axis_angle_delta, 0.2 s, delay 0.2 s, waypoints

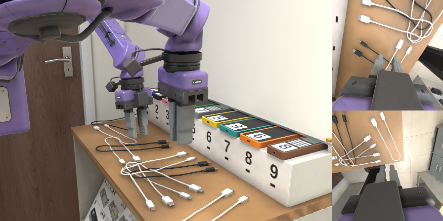R 369 -307 172, 0 0 -100, 0 -100 0, 14. L 425 27 65, 4 -15 -99, -98 -21 -1, 27. Base. Camera 73 -811 387, 45 85 -27, 88 -47 0

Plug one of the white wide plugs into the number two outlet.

right position: 0.0 -0.1 0.0; rotation: -0.53 0.17 0.83 0.8
left position: -2.3 -5.1 -0.2; rotation: -0.03 0.03 -1.00 14.5; gripper: 2.6
base: 0.0 0.0 0.0
